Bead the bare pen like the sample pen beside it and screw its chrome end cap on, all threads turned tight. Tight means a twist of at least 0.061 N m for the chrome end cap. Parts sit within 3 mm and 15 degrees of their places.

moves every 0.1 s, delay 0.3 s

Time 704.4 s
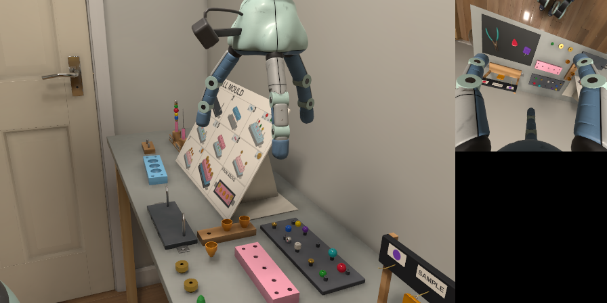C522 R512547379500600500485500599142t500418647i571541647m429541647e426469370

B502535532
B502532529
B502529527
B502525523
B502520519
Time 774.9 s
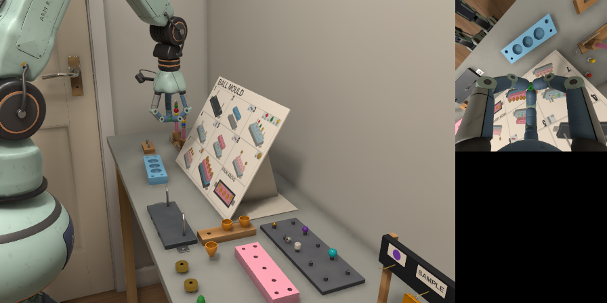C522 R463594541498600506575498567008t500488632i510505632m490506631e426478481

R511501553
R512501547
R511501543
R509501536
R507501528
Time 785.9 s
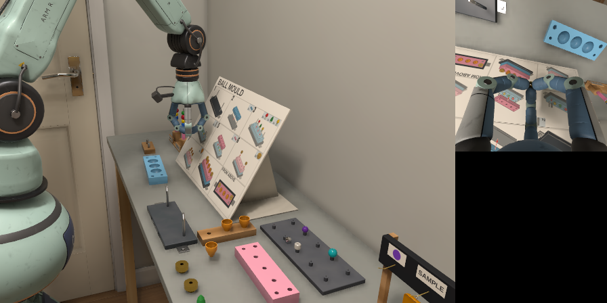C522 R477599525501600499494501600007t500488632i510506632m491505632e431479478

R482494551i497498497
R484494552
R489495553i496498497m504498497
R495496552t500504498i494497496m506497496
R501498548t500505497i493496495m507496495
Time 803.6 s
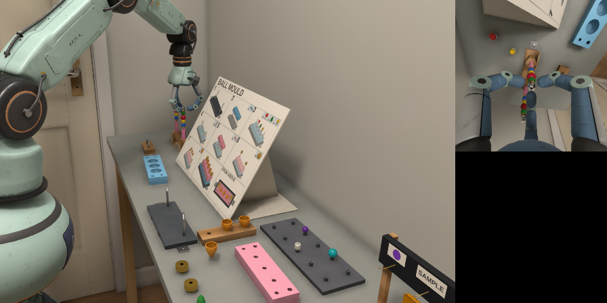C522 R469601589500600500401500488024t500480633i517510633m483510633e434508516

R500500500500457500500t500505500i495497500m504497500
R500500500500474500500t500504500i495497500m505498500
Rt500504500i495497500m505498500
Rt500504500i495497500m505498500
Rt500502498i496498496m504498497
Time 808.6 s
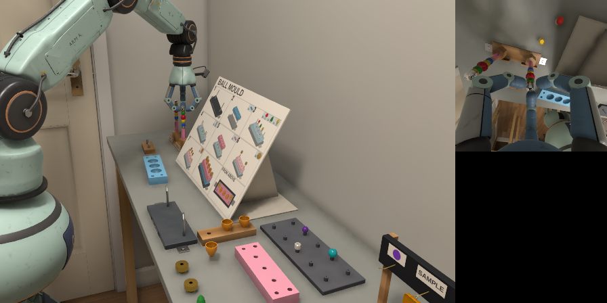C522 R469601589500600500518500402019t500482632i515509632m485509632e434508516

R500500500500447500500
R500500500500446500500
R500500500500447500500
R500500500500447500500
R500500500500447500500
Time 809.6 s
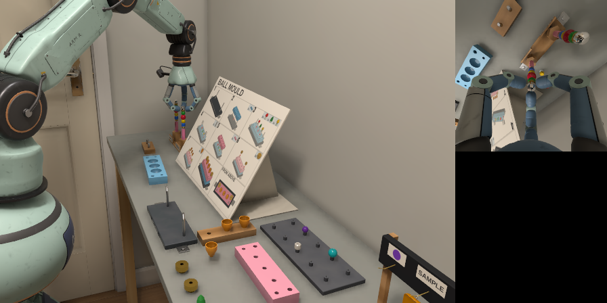C522 R469601589500600500582500557020t500482632i515509632m484509632e434508516

R500500500500447500500
R500500500500446500500
R500500500500447500500
R500500500500447500500
R500499500500447500500
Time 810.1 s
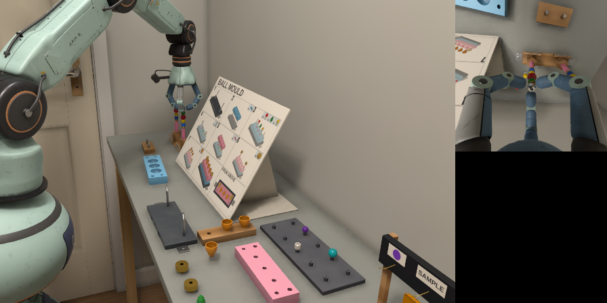C522 R469601589501600500507500600020t500482632i515509632m484509632e434508516

R500499500500447500500
R500500500500448500500
R500501500500447500500
R500500500500448500500
R500500500500446500500
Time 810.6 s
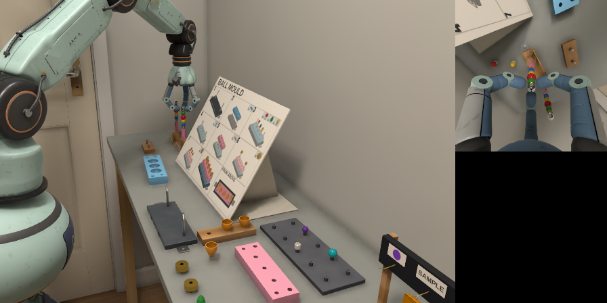C522 R469601589500600500414500551020t500482632i515509632m484509632e434507515

R500500500500446500500
R500500500500447500500t500505500i496498500m504498500
R500500500500447500500
R500500500501453500500i496498500
R500500500501473500500t500504500i496498500m504498500
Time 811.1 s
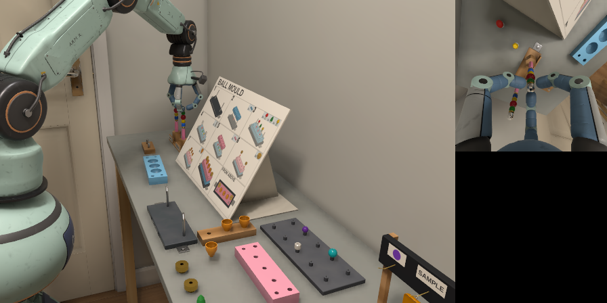C522 R469601589500600500410500457019t500482632i515509632m484509632e434508516

R500500500i496497500m502499500
Rt500501499i497498498m503498498
Rt500505496i492495493m509495493
Rt500509493i487492488m514492489
R500500500500507500500t500509493i486493489m514492489
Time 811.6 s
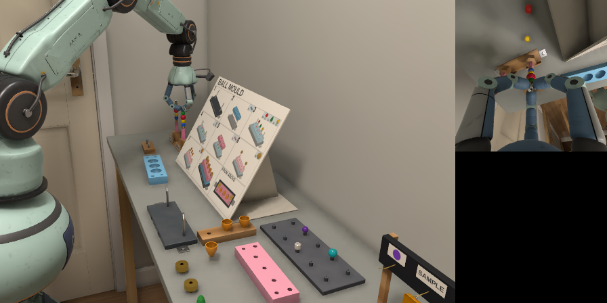C522 R469601589500600501445500416010t500488633i511506633m488507633e434508515

R500500500499526500500i487493490
R500500500499544500500i487494490
R500500500500551500500t500508495
R500500500500552500500m512492490
R500500500500553500500
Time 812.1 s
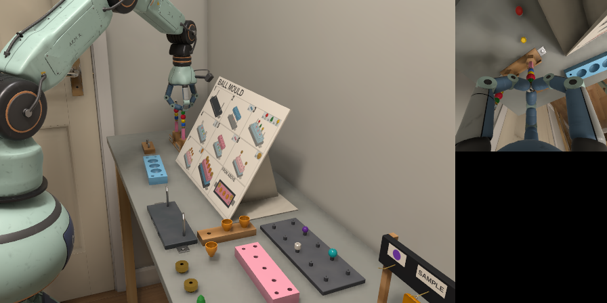C522 R469601589500600500425500434007t500489631i510505631m489507631e434508516

R500500500500553500500
R500500500500552500500
R500500500499551500500
R500500500499552500500
R500500500500553500500
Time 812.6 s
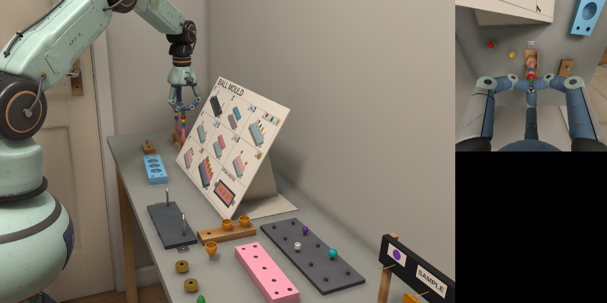C522 R469601589500600501403500526007t500489631i510505631m490507631e434508516

R500500500500552500500
R500500500500553500500
R500500500500553500500
R500500500500552500500
R500500500500552500500i487495490m512491490
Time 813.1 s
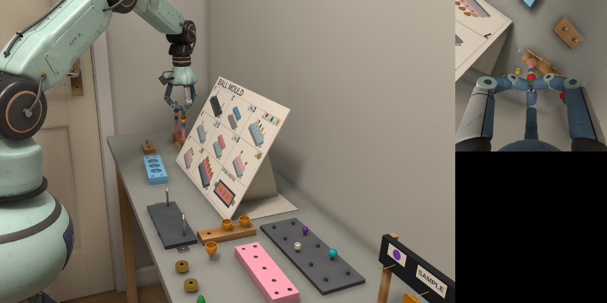C522 R469601589500600500468500595007t500489631i510505631m490507631e434508516

R500500500500552500500
R500500500500552500500
R500500500500553500500
R500500500500553500500
R500500500500552500500
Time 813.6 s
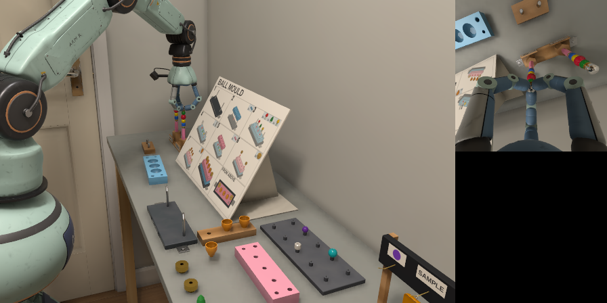C522 R469601589500600500560500580007t500489631i510505631m489507631e434508516

R500500500500553500500
R500500500500553500500
R501500500500552500500
R501499500500553500500i486496490m512490489
R500499500500552500500
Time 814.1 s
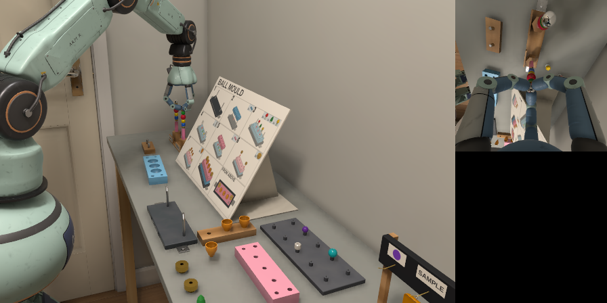C522 R469601589500600500600500494007t500489631i510505631m489506631e434508516

R500500500500552499500
R500500499500553499500
R499500499500552500500
R500500500500552500500
R500500500499548500500t500505497i491497494m509494493
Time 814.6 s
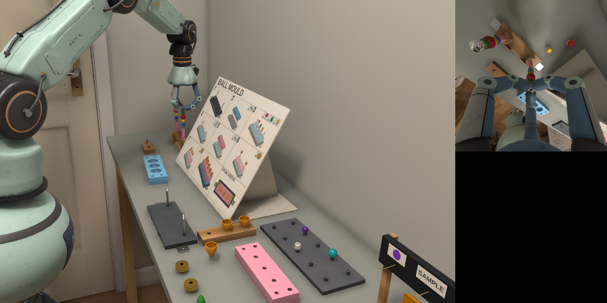C522 R469601589500600500550500413007t500489631i509505631m489506631e434508516

R500500500499532500500t500501500i498499499m502498499
R500500500500515500500t500498500i501501500m499500500
R500500500500505500500t500496500i503502500m497501500
Ri503502499m497502499
hold
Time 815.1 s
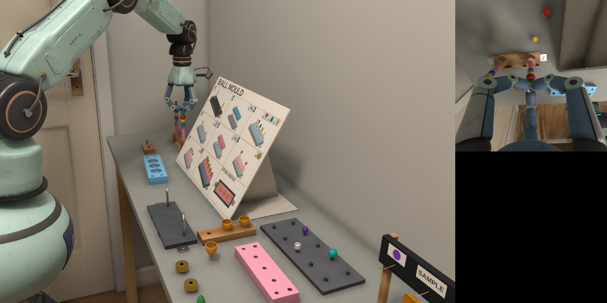C522 R469601589500600500475500403009t500488631i510506632m488506632e434508516

Rt500499500i503502500m499501500
R500500500500493500500t500498501i502501501m499501501
R500500500500474500500i502501501
R500500500500456500500
R500500500501448500500t500499501
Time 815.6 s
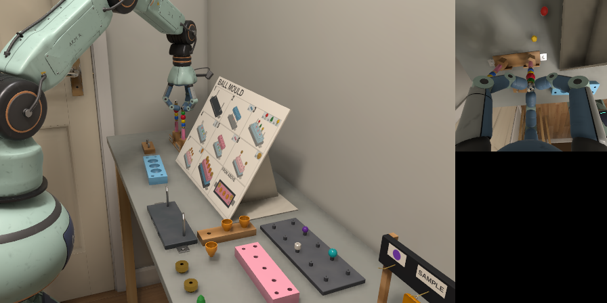C522 R469601589500600500474500403016t500484631i514508631m485508631e434508516

R500500500501447500500
R500500500500447500500
R500500500500447500500i501500501
R500500500500447500500
R500500500500447500500
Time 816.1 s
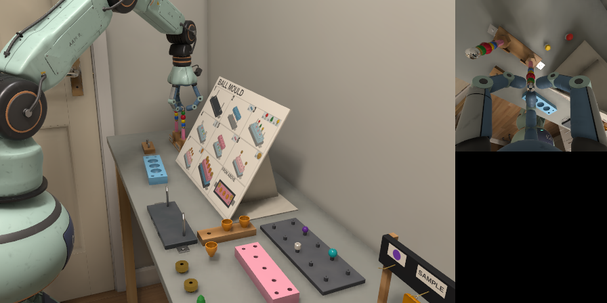C522 R469601589500600500556500417019t500482633i515509632m485509632e434508516

R500500500500448500500
R500500500500448500500
R500500500500447500500
R500500500500447500500
R500500500500447500500
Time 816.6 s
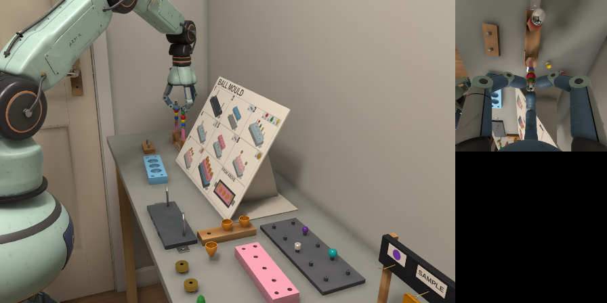C522 R469601589500600500600500501019t500482633i516509633m485509632e434508516

R500500500500448500500
R500500500500447500500
R500500500500446500500
R500499500500448500500
R500499500500447500500
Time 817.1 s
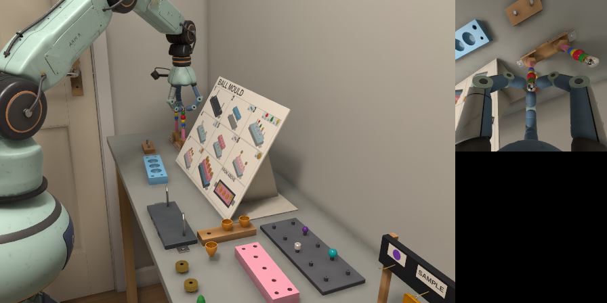C522 R469601589500600500553500585019t500482633i516509633m485509632e434508516

R500500500500448500500
R500500500500447500500
R500500500500446500500
R500500500500447500500
R500500500500447500500
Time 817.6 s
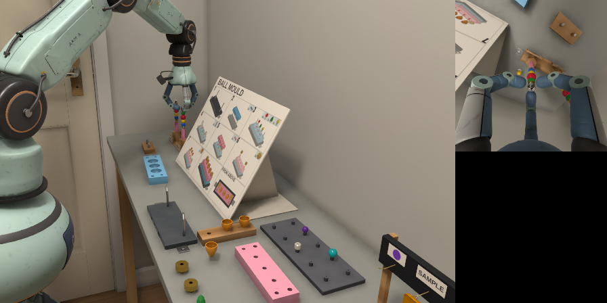C522 R469601589500600500459500591019t500482633i516509633m485509632e434507516

R500500500500447500500
R500500500500447500500
R500501500500447500500
R500501500500448500500
R500500500501447500500t500505500i495498500m504498501
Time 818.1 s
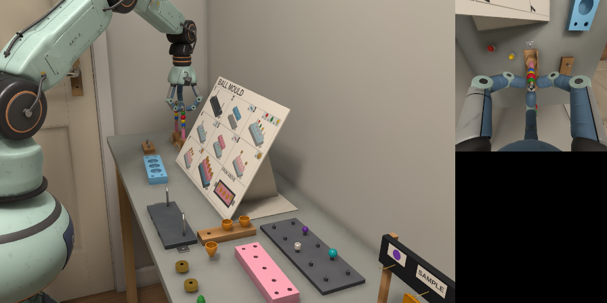C522 R469601589500600500401500514019t500482633i516509633m485509632e434508516

R500500500501446500500
R500500500500453500500t500505500i495498500m504498500
R500500500500473500500t500504500i495497500m505497500
R500500500500492500500t500500499i499499499m502499499
R500500500500499500500t500504497i493496495m507496495
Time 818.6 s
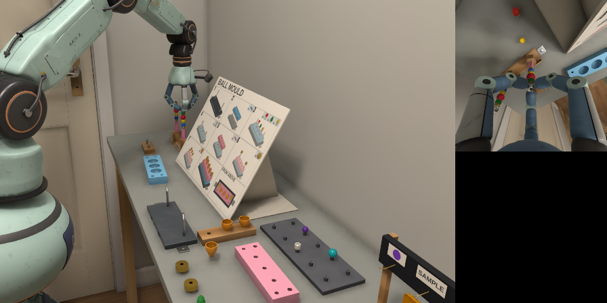C522 R469601589500600500433500425012t500486633i512507633m487507633e434508516

Rt500508493i488493489m512493489
Rt500511492i485492487m515492487
Ri486492489m514493490
R500500500500507500500m513493491
R500500500500526500500t500509494
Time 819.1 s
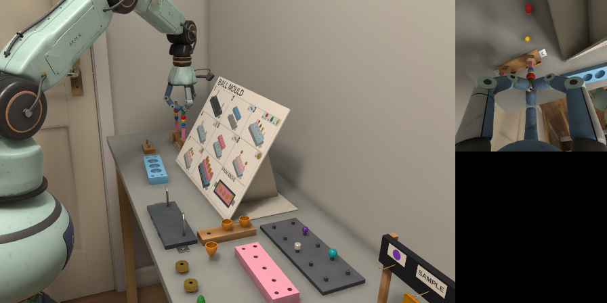C522 R469601589500600500445500416008t500488632i510506632m490505631e434508516

R500500500500544500500
R500499500500552500500
R500499500500552500500
R500500500499552500500
R500500500499553500500
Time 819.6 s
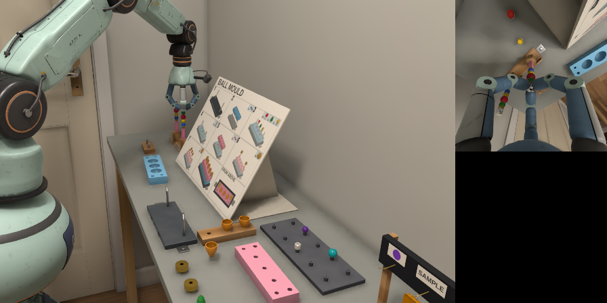C522 R469601589500600500414500449007t500488631i510506632m490505631e434508516

R500500500500553500500
R500500499500552500500
R500500499499553500500
R500500500499553500500
R500500500500552500500
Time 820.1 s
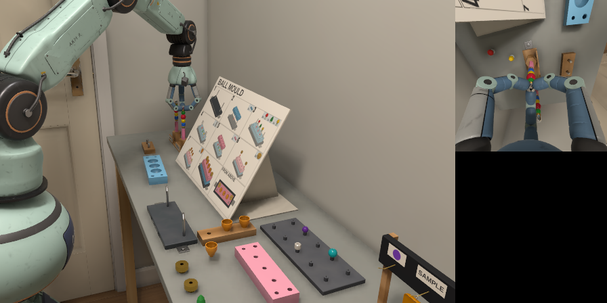C522 R469601589500600500406500534007t500488631i510506632m490505631e434508516

R500500500500551500500i486492489m512494492
R500499500500552500500
R500500500500553500500
R500500500500553500500
R500500500499552500500
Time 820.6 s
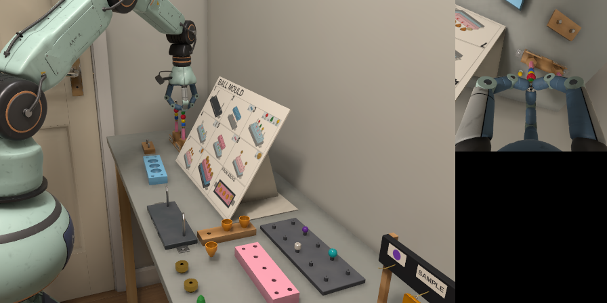C522 R469601589500600500486500599007t500488631i510505632m490505631e434508516

R500500500499553500500
R500500500500552500500
R500500500500552500500
R500500500500553500500
R500500500500552500500
